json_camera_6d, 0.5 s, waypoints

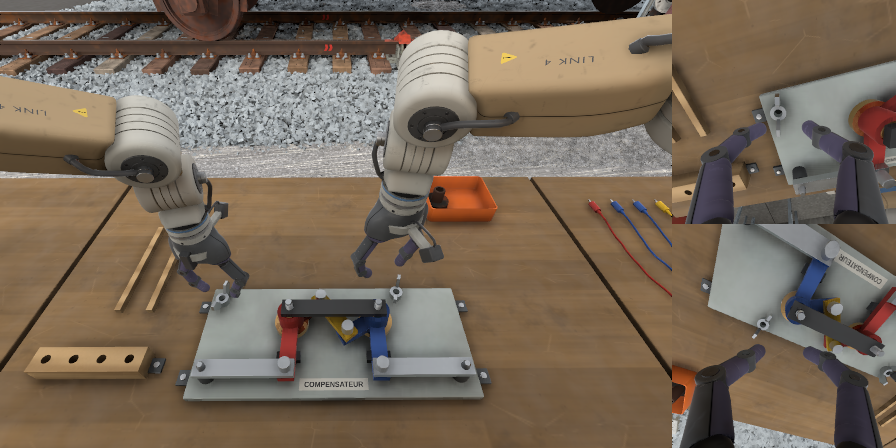R 80 67 524, -4 66 75, -92 27 -28, 44, tips 0 -30 146, 0 30 147. L -209 115 570, 1 71 71, 98 13 -14, 41, tips 0 29 146, 0 -29 146. Base. Head 0 45. Camera 541, 0 -71 -71
{"right": {"position": [0.080, 0.067, 0.524], "rotation": [0.390, 0.699, -0.599, -0.920, 0.270, -0.285], "gripper": 0.044, "thumb": [0.000, -0.030, 0.146], "index": [0.000, 0.030, 0.147]}, "left": {"position": [-0.209, 0.115, 0.570], "rotation": [0.196, -0.693, 0.694, 0.981, 0.134, -0.143], "gripper": 0.041, "thumb": [0.000, 0.029, 0.146], "index": [0.000, -0.029, 0.146]}, "base": [0.000, 0.000, 0.000], "head": [0.002, 0.784]}

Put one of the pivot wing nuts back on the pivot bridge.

{"right": {"position": [0.117, 0.106, 0.590], "rotation": [-0.163, 0.698, -0.698, -0.987, -0.116, 0.114], "gripper": 0.044, "thumb": [0.000, -0.030, 0.146], "index": [0.000, 0.030, 0.147]}, "left": {"position": [-0.215, 0.116, 0.580], "rotation": [0.226, -0.692, 0.685, 0.974, 0.158, -0.162], "gripper": 0.042, "thumb": [0.000, 0.030, 0.146], "index": [0.000, -0.030, 0.146]}, "base": [0.000, 0.000, 0.000], "head": [0.001, 0.784]}
